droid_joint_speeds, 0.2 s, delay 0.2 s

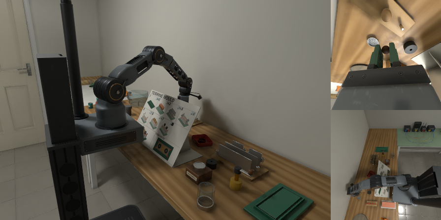R joints -16 56 72 -1 51 -127, 604 158 925, 1 -1 -100, -60 -80 0, 19. Torso joints 583. Base. Camera -201 -940 1364, 49 82 -31, 86 -51 2

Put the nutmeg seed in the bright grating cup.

[-0.13, 0.36, -0.45, 0.00, 0.10, 0.13, 0.83, 0.000, 0.000, 0.000, 0.00]
